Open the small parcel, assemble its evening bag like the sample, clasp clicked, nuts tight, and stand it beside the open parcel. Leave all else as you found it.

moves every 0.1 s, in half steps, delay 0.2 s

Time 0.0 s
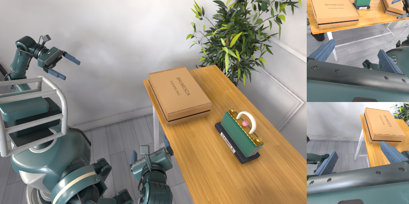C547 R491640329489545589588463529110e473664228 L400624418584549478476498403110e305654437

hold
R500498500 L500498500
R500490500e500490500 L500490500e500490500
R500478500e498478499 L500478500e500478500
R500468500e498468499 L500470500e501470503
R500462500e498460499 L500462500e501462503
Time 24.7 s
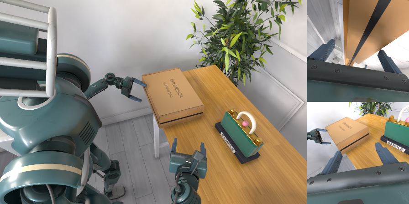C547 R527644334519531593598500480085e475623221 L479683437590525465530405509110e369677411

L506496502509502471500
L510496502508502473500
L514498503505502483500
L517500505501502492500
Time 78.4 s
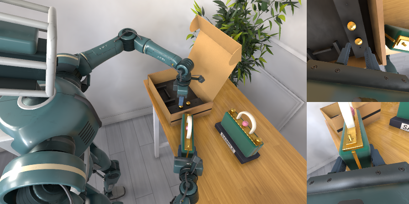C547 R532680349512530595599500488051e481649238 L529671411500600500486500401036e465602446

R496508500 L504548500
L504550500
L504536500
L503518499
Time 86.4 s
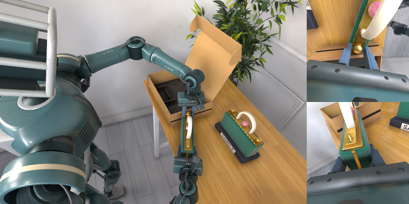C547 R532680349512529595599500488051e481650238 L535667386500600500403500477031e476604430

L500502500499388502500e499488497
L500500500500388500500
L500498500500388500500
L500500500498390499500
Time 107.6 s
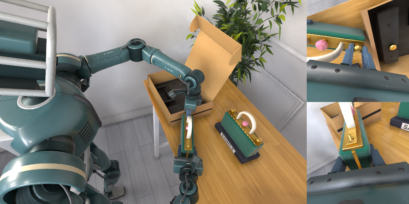C547 R532680349512530595599500488051e481649238 L535667386500600500537500593021e476607430

L502500501500504500500
hold
hold
L500500500500502500514
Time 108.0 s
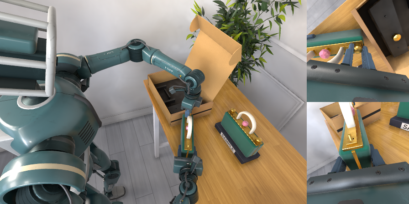C547 R532680349512530595599500487051e481649238 L535667386500600500547500588021e476607430

hold
hold
hold
hold
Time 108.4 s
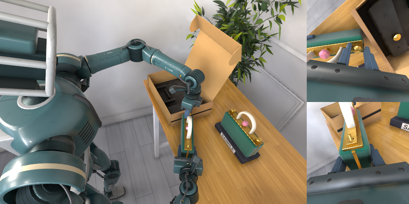C547 R532680349511530595599500488051e481649238 L535667386500600500547500588035e476607430

hold
L501488503500460500500
L501474503500422500500
L502470507500408500500
L501476513500408500500e496478505
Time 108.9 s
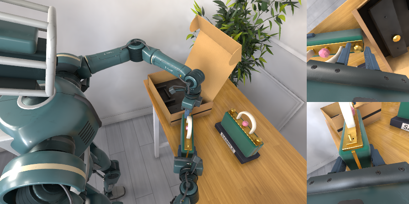C547 R532680349511530595599500488051e481649238 L535665386500600500529500596035e476605431

L506482524500406500500
L507488531500406500500
L508494535497406501500
L509498538497406501500
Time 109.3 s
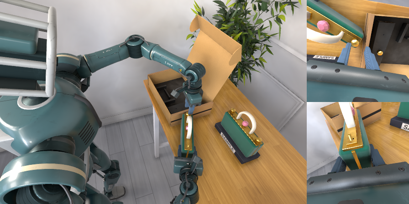C547 R532680349511530595599500488051e481649238 L536660390500600500462500592035e474602432

L508502540500406500500
L507504542500406500500
L508506540500406500500
L508508540500406500500
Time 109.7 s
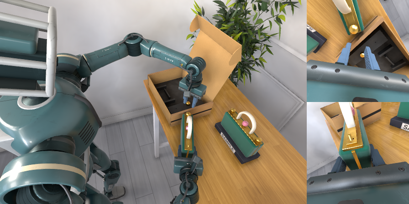C547 R532680349511530595599500488051e481649238 L537660398500600500411500546035e472602436

L509512538500406500500e494494509
L509512538500408500500e494498509
L509512538500406500500e494502509
L507516537498406499500
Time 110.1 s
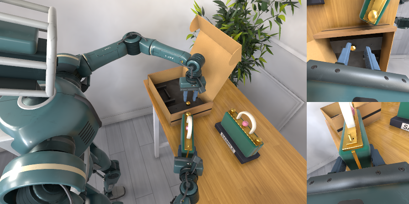C547 R532680349511530595599500488051e481650238 L538662407500600500402500478035e471602438

L505520530498408499500
L505526521500408500500
L503530514500406500500
L503530510500412500500
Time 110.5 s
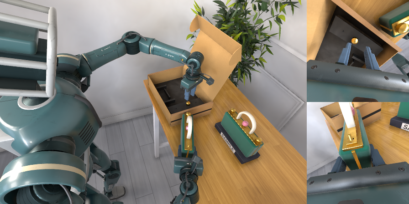C547 R532680349511530595599500488051e481650238 L539666414500600500439500420035e470603440

L502520507500446500500
L501508503500480500500
hold
hold
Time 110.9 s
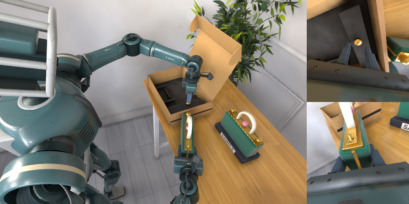C547 R532680349511530595599500488051e481650238 L540671416500600500485500401035e470605440

L500526500
L500550500
L500550500
L502534501
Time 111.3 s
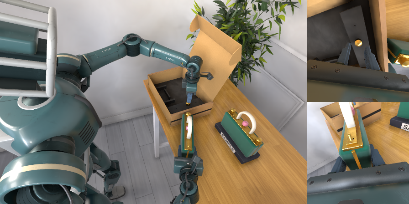C547 R532680349511530595599499488051e481649238 L540674416500600500486500401035e470608439

L502518501
hold
hold
L501498498500500500465
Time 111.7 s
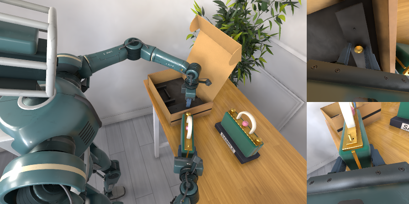C547 R532680349511530595599499488051e481649238 L540681416500600500486500401035e471610439

hold
hold
L499500502
hold
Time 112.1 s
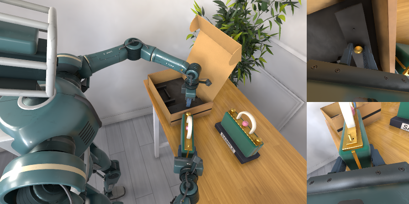C547 R532680349511530595599500488051e481649238 L540681416500600500486500401022e471610439

hold
hold
hold
hold
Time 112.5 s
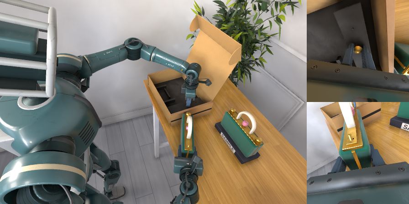C547 R532680349511530595599500488051e481650238 L540680416500600500486500401021e471610439

hold
hold
hold
L499462502
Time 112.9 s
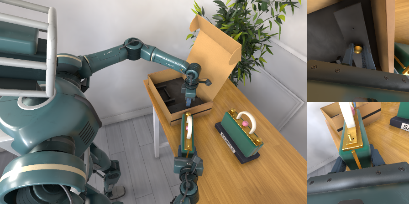C547 R532680349511530595599500488051e481649238 L540680416500600500486500401021e471610439

L498422499
L495404485
L487420469e496456499
L475450445e497464497
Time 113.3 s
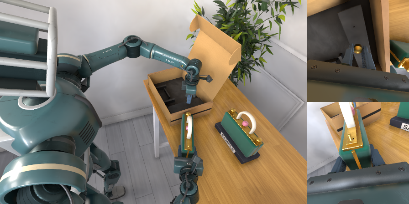C547 R532680349511530595599499488051e481649238 L540670416501600500486500401021e470604440

L466480422e504478489
L460496411
L460500411500498500500
L463500410
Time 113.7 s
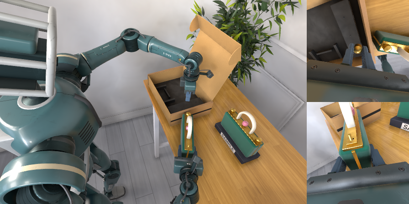C547 R532680349511530595599500488051e481649238 L534661402500600500486501401021e470598438

L463500410
L461500409497498501500
L460502411
L461502414
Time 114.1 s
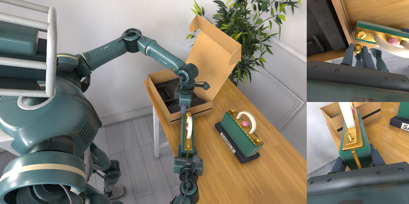C547 R532680349511530595599500488051e481649238 L527661383501600501487501401021e473597432

L462500412
L462500412500498500500
L468500412
L499502420
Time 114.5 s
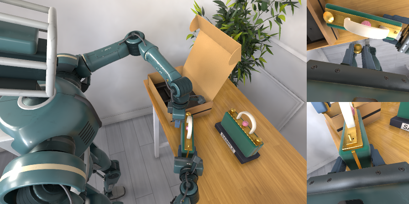C547 R532680349511530595599500488051e481649238 L519661363500600500488500401021e478596422

L534504430
L569506452
L581506476
L555502492
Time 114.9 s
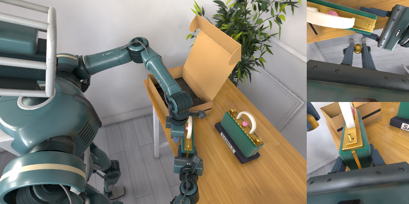C547 R532680349511530595599499488051e481649238 L522661347500600500489500401021e482598407

hold
L504500501500500500500
hold
hold
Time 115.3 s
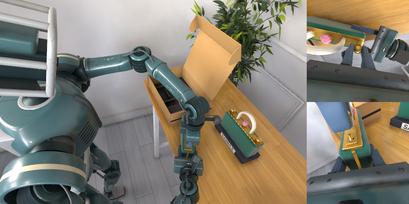C547 R532680349511530595599500488051e481650238 L531662345500600500489500401021e483600402

L503508499
L505514498
L505514498
L503512499
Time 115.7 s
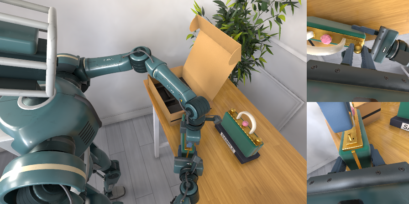C547 R532680349511530595599500488051e481650238 L531663345500600500489500401021e483601401

L500510500
L500510500
hold
L498510499500500500500
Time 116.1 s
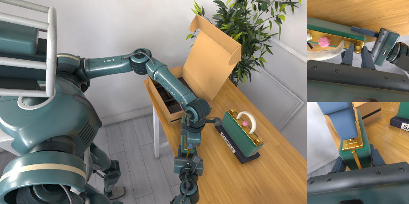C547 R532680349511530595599500488051e481649238 L532664345500600500489500401021e483602400

hold
hold
L498504499
L498500499
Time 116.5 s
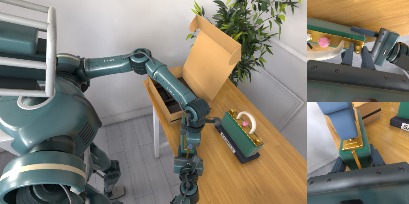C547 R532680349511530595599500488051e481649238 L532664345501600500489500401021e483601401

L500494500
L500490500
L500490500
L500496500
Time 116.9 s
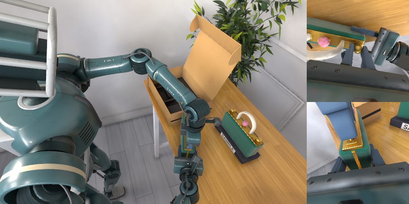C547 R532680349511530595599500488051e481649238 L532664345500600500489500401021e483601401

hold
hold
L500504500
L500506500
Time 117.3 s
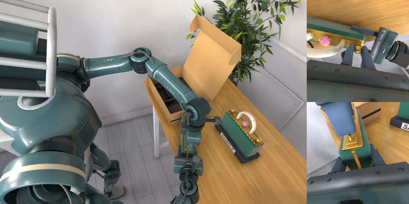C547 R532680349511530595599500488051e481649238 L532663345500600500489500401021e483601401

L500508500
L500510500
L500510500
L500510500
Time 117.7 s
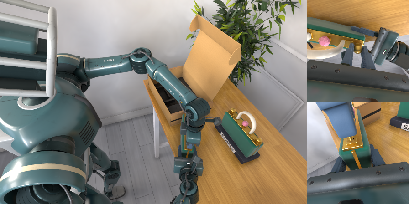C547 R532680349511530595599500488051e481649238 L532664345500600500489500401021e483601401

hold
hold
hold
hold
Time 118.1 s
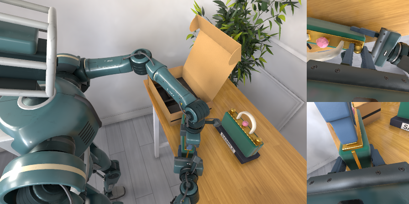C547 R532680349511530595599500488051e481649238 L532666345500600500489500401021e484602401

L500504500
L500508500500506500500
L502508501500542500500
L502504501500580500500
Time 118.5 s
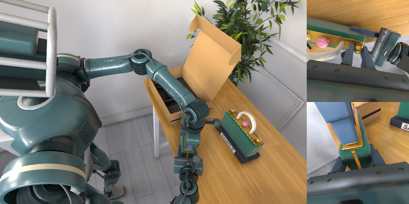C547 R532680349511530595599500488051e481649238 L531666345500600500489500401021e484602401

L501504503500598500500
L502504501501602498500
L503504503501602498500
L502504501500602500500
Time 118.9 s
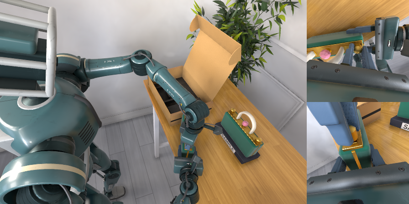C547 R532680349511530595599500488051e481649238 L531666345500600500437500422021e484604401

L503504503501602498500
L503504503501604498500
L504504501501604498500
L503504503503602499500
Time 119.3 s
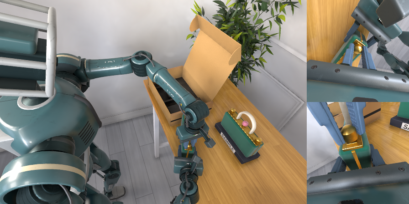C547 R532680349511530595599500488051e481649238 L531667344500600499401500486021e484605402

L504502501503600499500
L504502501501602498500
L504502501501602498500
L504502501501602498500
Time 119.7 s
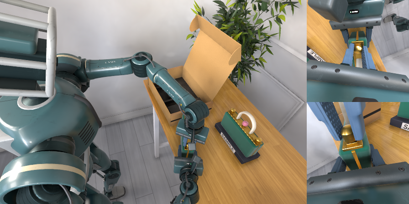C547 R532680349511530595599500488051e481649238 L531667345500600500418500558021e484606401

L504502501501602498500
L504502501500602500500
L504502501500602500500
L504502501501602498500
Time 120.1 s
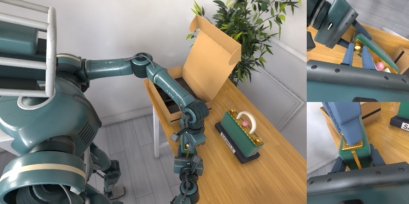C547 R532680349511530595599500488051e481649238 L531667345500600500480500598021e484607402

L504502501501602498500
L504502501501596498500
L504502500501560498500
L504502500500524500500
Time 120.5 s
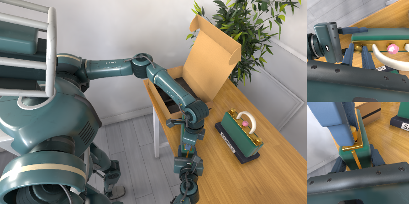C547 R532680349511530595599500488051e481649238 L531667345500600500551500586021e484608402

hold
hold
L504502500501500498510
hold
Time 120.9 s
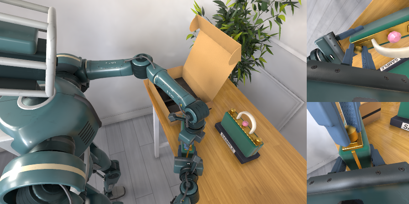C547 R532680349511530595599500488051e481649238 L531667345499600500566500575021e484608401

hold
L500500500
L500500500498492499500
L500500500498454499500
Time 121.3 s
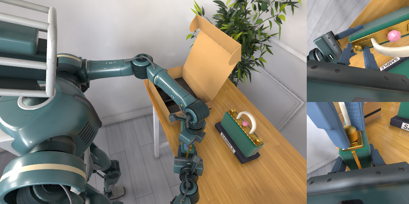C547 R532680349511530595599500488051e481649238 L532667345500600500566499575031e484608401

L500500500499414502500
L500500500499394502500e498488499
Re500500500 L500500500500392500500
L500500500500390500500
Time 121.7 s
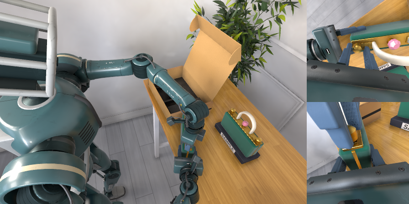C547 R532680349511530595599500488051e481649238 L532667345500600500529500596031e484607402

L500500500499390502500
L500502500499390502500
L500500500500390500500
L500500500500390500500
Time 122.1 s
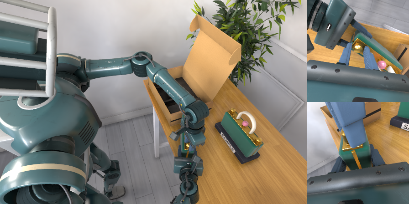C547 R532680349511530595599500488051e482649238 L532667345500600500450500587031e484605401

L500500500498390499500
L502500501498390499500
L502500501499390502500
L500500500499390502500
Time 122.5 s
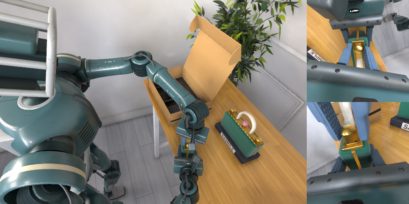C547 R532680349511530595599500488051e482649238 L532667345501600500403501523031e484604401

L500502500500390500500
L500500500500390500500
L501500498500390500500
L501500498500390500500
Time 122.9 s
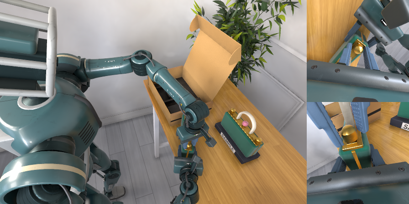C547 R532680349511530595599500488051e482649238 L532667345500600500417500444031e484603401

L500502500499390502500
L500500500499390502500
R497506501 L500500500500390500500
L500500500500390500500
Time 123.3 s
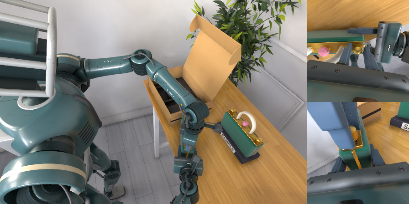C547 R532680349511530595599500488051e482649238 L532667345500600500484500401031e484602400

L500502500500392500500
L500500500500390500500
L500500500500388500500
L500500500500390500500
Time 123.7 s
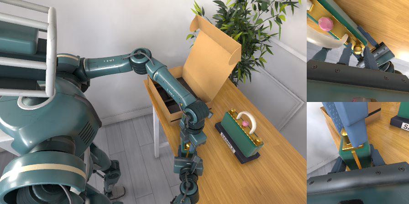C547 R532680349511530595599500488051e481649238 L532667345500600500561500421031e483600400

L500502500500392500500
L500502500499392502500
L500500500499398502500
L502500501500434500500
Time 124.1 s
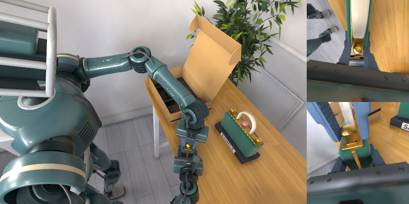C547 R532680349511530595599500488051e482649238 L532667345500600500599500490031e483599399

hold
L500500500500496500500
hold
hold
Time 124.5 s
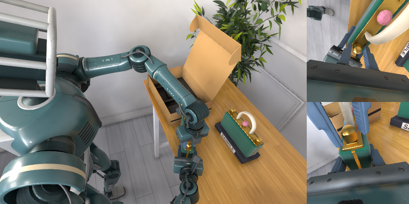C547 R532680349511530595599500488051e482649238 L532667345500600500596500529031e483598399

L500500500500502500469
hold
hold
hold
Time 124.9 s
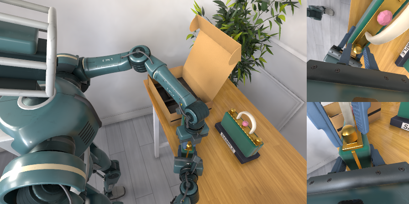C547 R532680349511530595599500488051e482649238 L531667345500600500596500529023e483598399

L504500501500506500500
L504500500500544500500
L504500500500586500500
L504500500498606499500
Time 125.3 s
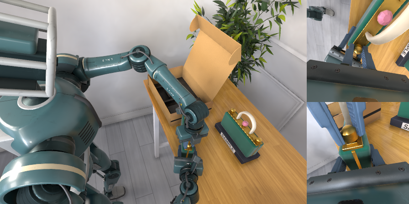C547 R532680349511530595599500488051e482648238 L531667345500600500597500523021e483598399

L503500499499612497500
L503500499501612498500
L503500499501610498500
L502500501500612500500
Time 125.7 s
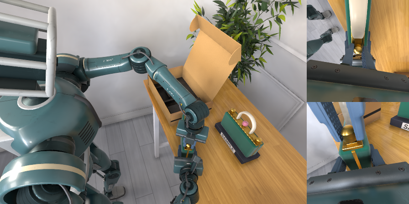C547 R532680349511530595599500488051e482648238 L531667345500600500586500449021e483600400

L502500501500612500500
L502500501501610498500
L502500501499610497500
L502500501500608500500
